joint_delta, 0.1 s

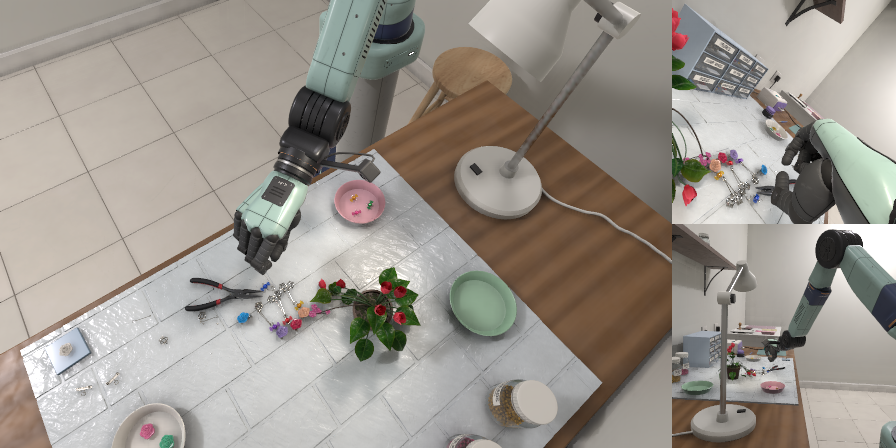R joints 41 46 -15 96 11 -27 5, 436 -578 77, 24 -44 -86, 40 -77 50, 1, tips 18 35 107, 19 59 108, 6 43 74, -10 40 66, -21 39 60. Camera 660 -637 606, -37 31 -88, 59 81 4

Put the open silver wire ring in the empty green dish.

R519515508416494704496500t500500500i500500500m500500500r500500500l500500500
